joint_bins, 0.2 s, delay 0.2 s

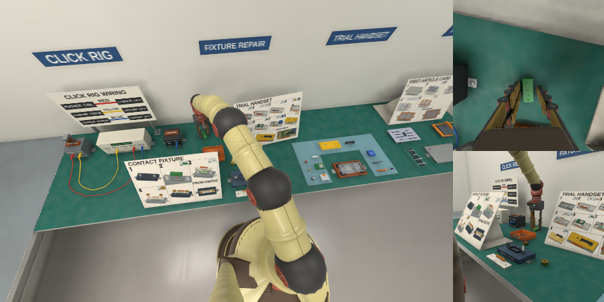R joints -35 60 16 50 0 54 5, 673 448 29, -1 -1 -100, 50 -86 0, 38. Torso joints 265. Base. Camera 47 208 939, 49 7 -87, 15 -99 0

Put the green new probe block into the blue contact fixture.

128 128 128 128 128 128 128 32 128 128 128 128
